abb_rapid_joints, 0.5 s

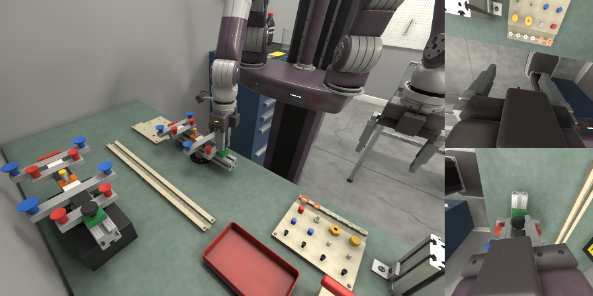R joints -24 30 31 87 0 33 -81, 433 -21 115, -1 -1 -100, 97 26 -1, 26. L joints 35 5 27 112 0 36 -35, 320 371 219, 0 1 -100, 0 -100 -1, 94. Torso joints 741. Base. Camera 837 317 501, -61 -51 -61, -66 75 3
T_ROB_R: MoveAbsJ [-24.2,29.9,30.8,87.0,-0.3,32.6,-80.6], vmax, fine, tool0;
T_ROB_R: g_MoveTo 26.4;
T_ROB_L: MoveAbsJ [34.8,4.6,26.9,111.9,-0.4,36.2,-34.5], vmax, fine, tool0;
T_ROB_L: g_MoveTo 94.0;
Set_torso [741.0];
Set_base [0.0,0.0,0.0];

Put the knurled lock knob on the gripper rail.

T_ROB_R: MoveAbsJ [-24.1,30.6,31.0,86.6,-0.1,32.1,-70.3], vmax, fine, tool0;
T_ROB_R: g_MoveTo 0.4;
T_ROB_L: MoveAbsJ [34.8,4.7,26.9,111.9,-0.4,36.2,-34.5], vmax, fine, tool0;
